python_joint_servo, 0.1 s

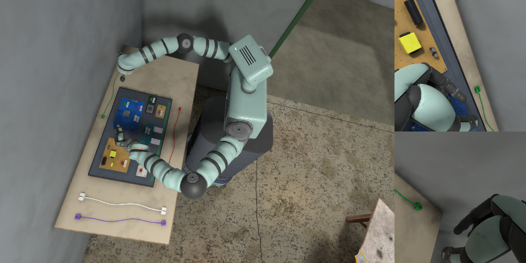R joints 113 17 -115 41 -137 115 -155, 656 -161 966, -30 -55 -78, 84 -54 5, 12, tips 12 22 104, 13 56 105, 5 37 62. L joints 99 84 -108 105 -52 8 -67, 606 237 961, 51 -86 -3, -35 -25 90, 12, tips 13 -22 104, 13 -57 105, 5 -37 62. Torso joints 196. Base. Camera 384 667 1960, -13 -45 -88, -97 -13 21
right.servo_j([1.980, 0.299, -2.012, 0.720, -2.399, 2.016, -2.706])
right.gripper.move(0.012)
right.move_thumb(0.012, 0.022, 0.104)
right.move_index(0.013, 0.056, 0.105)
right.move_middle(0.005, 0.037, 0.062)
left.servo_j([1.735, 1.460, -1.892, 1.828, -0.912, 0.131, -1.161])
left.gripper.move(0.012)
left.move_thumb(0.013, -0.022, 0.104)
left.move_index(0.013, -0.057, 0.105)
left.move_middle(0.005, -0.037, 0.062)
torso.move(0.196)
base.move(0.000, 0.000, 0.000)

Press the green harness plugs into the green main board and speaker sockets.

right.servo_j([1.947, 0.290, -2.014, 0.694, -2.414, 1.947, -2.723])
right.move_thumb(0.013, 0.022, 0.104)
right.move_index(0.013, 0.057, 0.105)
left.servo_j([1.878, 1.377, -1.997, 1.746, -1.059, 0.316, -1.240])
